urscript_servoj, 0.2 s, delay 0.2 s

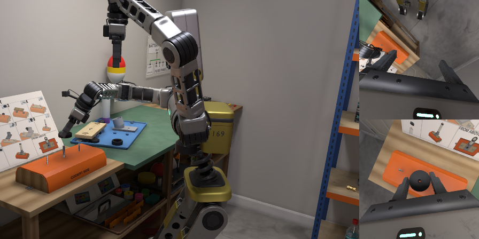R joints 86 34 -77 107 -120 89 67, 523 -106 179, 54 2 -84, 4 -100 0, 53. L joints 167 22 -123 74 155 -115 45, 308 147 514, 0 0 -100, 0 100 0, 110. Torso joints 407. Base. Camera 241 1430 696, -11 -95 -28, -99 10 7
servoj([1.5081, 0.5977, -1.3471, 1.8666, -2.0986, 1.5555, 1.1727]) # right
rq_move(133) # right
servoj([2.9170, 0.3901, -2.1509, 1.2903, 2.6971, -2.0142, 0.7854]) # left
rq_move(0) # left
set_torso([0.407])
set_base([0.000, 0.000, 0.0000])

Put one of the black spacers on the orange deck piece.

servoj([1.4758, 0.3980, -1.3897, 1.7248, -2.1600, 1.4900, 1.1477]) # right
rq_move(156) # right
servoj([2.9169, 0.3893, -2.1505, 1.2899, 2.6983, -2.0140, 0.7862]) # left
set_base([0.000, 0.000, 0.0001])
